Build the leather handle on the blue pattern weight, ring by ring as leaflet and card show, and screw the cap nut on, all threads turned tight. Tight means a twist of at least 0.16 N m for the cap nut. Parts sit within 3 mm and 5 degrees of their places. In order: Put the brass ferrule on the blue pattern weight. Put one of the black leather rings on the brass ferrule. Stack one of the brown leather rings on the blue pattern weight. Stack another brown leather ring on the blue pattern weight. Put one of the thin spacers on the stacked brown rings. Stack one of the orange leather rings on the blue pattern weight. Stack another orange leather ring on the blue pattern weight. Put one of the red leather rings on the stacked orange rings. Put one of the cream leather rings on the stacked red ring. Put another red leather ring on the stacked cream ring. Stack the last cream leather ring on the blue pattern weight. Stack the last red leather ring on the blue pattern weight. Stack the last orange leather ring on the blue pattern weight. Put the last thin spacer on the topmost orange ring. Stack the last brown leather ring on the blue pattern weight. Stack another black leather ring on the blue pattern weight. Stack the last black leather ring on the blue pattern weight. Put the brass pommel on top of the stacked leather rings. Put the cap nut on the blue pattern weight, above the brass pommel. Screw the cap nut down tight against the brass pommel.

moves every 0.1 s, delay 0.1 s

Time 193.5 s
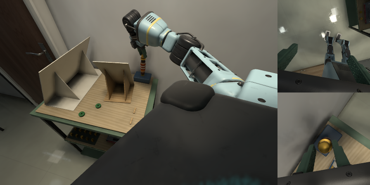C546 R508590419524594524572499430036e551552354 L423547222500600499569500572110e391512155 E454546

R499500501500442500500
R498500501500443501500e540497495
R498500500500445501500
R499499499500448500500
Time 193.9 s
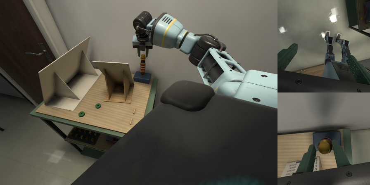C546 R507590419494594534598500519036e568551352 L423546221500600499569500572110e391512155 E454546

R499499500500450500500
R499501500500452500500
R499500500500454500500
R499500499500459500481
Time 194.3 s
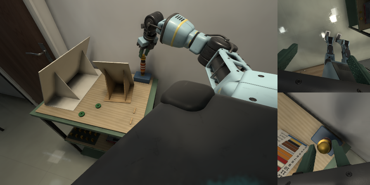C546 R507590418475594523568500573036e573552351 L423546221500600499569500572110e391512155 E454546

R499500499500475500500
hold
hold
hold
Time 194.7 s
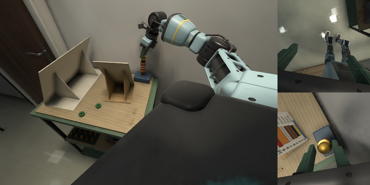C546 R507590418471594517550500586025e572552351 L423546221500600499569500572110e391512155 E454546

hold
R500500500500504500500
R500500501500521500500
R501500501500537500490
